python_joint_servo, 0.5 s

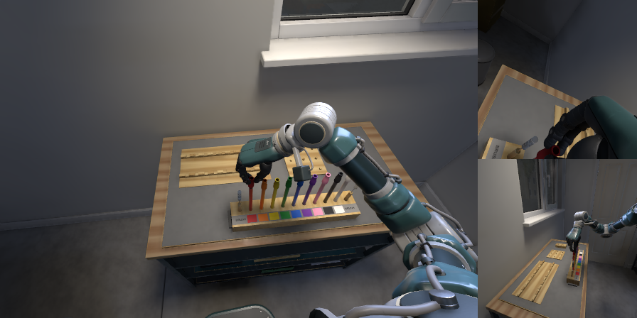R joints 26 45 -23 124 75 -83 -21, 421 -104 241, 0 3 -100, 35 94 3, 4, tips 15 37 125, 24 56 125, 6 56 125, -10 43 56, -22 42 51. Torso joints 822. Base. Head -10 52. Camera 127 -17 716, 60 -11 -79, -18 -98 0
arm.servo_j([0.449, 0.787, -0.399, 2.160, 1.313, -1.453, -0.369])
arm.gripper.move(0.004)
arm.move_thumb(0.015, 0.037, 0.125)
arm.move_index(0.024, 0.056, 0.125)
arm.move_middle(0.006, 0.056, 0.125)
arm.move_ring(-0.010, 0.043, 0.056)
arm.move_little(-0.022, 0.042, 0.051)
torso.move(0.822)
base.move(0.000, 0.000, 0.000)
head.move(-0.176, 0.908)

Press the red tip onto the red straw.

arm.servo_j([0.229, 0.846, -0.283, 2.241, 1.270, -1.228, -0.511])
arm.gripper.move(0.000)
arm.move_thumb(0.018, 0.049, 0.121)
arm.move_index(0.023, 0.049, 0.124)
arm.move_middle(0.006, 0.051, 0.123)
arm.move_ring(-0.010, 0.043, 0.055)
